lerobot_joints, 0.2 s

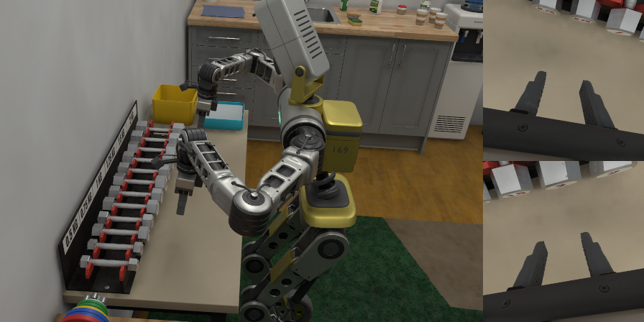R joints 87 65 -80 127 87 -93 62, 373 -241 131, 14 0 -99, 0 -100 0, 46. L joints 88 65 -80 127 86 -93 62, 376 240 133, 15 0 -99, 0 -100 0, 46. Torso joints 372. Base. Camera 223 1333 942, 0 -86 -52, -100 -3 5
{"right_j1.pos": 87.0, "right_j2.pos": 65.3, "right_j3.pos": -79.5, "right_j4.pos": 127.3, "right_j5.pos": 86.5, "right_j6.pos": -93.0, "right_j7.pos": 61.5, "right_grip.pos": 41, "left_j1.pos": 87.7, "left_j2.pos": 64.8, "left_j3.pos": -80.1, "left_j4.pos": 126.8, "left_j5.pos": 86.5, "left_j6.pos": -92.9, "left_j7.pos": 61.6, "left_grip.pos": 41, "t1.pos": 371.7, "forward.pos": 0.0, "left.pos": 0.0, "turn_left.pos": 0.0}

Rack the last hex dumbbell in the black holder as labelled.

{"right_j1.pos": 86.9, "right_j2.pos": 65.3, "right_j3.pos": -79.6, "right_j4.pos": 127.3, "right_j5.pos": 86.3, "right_j6.pos": -92.9, "right_j7.pos": 61.6, "right_grip.pos": 41, "left_j1.pos": 88.2, "left_j2.pos": 65.0, "left_j3.pos": -80.8, "left_j4.pos": 127.2, "left_j5.pos": 86.9, "left_j6.pos": -92.8, "left_j7.pos": 62.0, "left_grip.pos": 42, "t1.pos": 372.5, "forward.pos": 0.0, "left.pos": 0.0, "turn_left.pos": 0.0}
